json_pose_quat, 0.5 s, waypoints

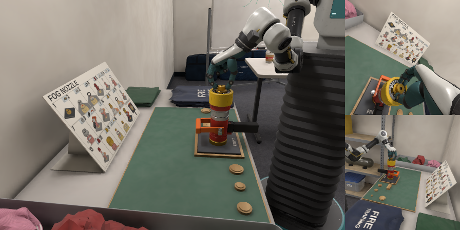R 534 -269 248, 0 0 -100, 30 -96 0, 27, tips 16 25 124, 24 67 125, 6 67 125, -10 42 56, -22 42 51. Base. Camera 1241 60 490, -72 -55 -42, -60 80 -2
{"arm": {"position": [0.534, -0.269, 0.248], "rotation": [0.000, 0.989, 0.150, -0.002], "gripper": 0.027, "thumb": [0.016, 0.025, 0.124], "index": [0.024, 0.067, 0.125], "middle": [0.006, 0.067, 0.125], "ring": [-0.010, 0.042, 0.056], "little": [-0.022, 0.042, 0.051]}, "base": [0.000, 0.000, 0.000]}

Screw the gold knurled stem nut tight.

{"arm": {"position": [0.535, -0.268, 0.249], "rotation": [0.001, 0.764, 0.645, -0.001], "gripper": 0.030, "thumb": [0.016, 0.026, 0.124], "index": [0.024, 0.069, 0.125], "middle": [0.006, 0.069, 0.126], "ring": [-0.010, 0.041, 0.063], "little": [-0.021, 0.039, 0.058]}}
